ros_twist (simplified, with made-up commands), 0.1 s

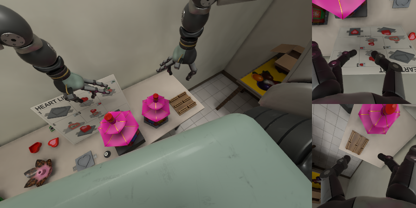R 432 -260 1119, 0 0 -100, 68 73 0, 69, tips 0 -44 145, 23 103 129, 0 42 146, -23 103 129. L 485 194 1075, -1 0 -100, -11 99 0, 35, tips 0 27 145, 23 -103 129, 0 -26 147, -23 -102 129. Base. Head -20 60. Camera 118 -23 1489, 47 -17 -87, -34 -94 0

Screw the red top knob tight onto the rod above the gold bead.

finished: true
